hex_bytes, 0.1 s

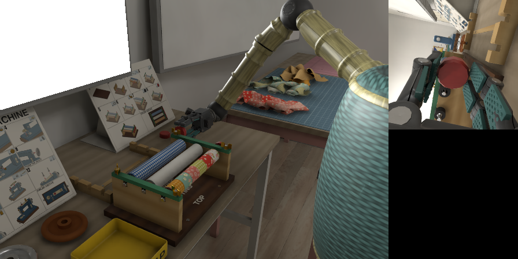R -18 547 1200, -60 5 -80, 10 99 -2, 45. Base. Camera 1394, 2 41 91, 100 -4 0

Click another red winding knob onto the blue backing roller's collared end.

7B17F982282B7917AAADE800800800
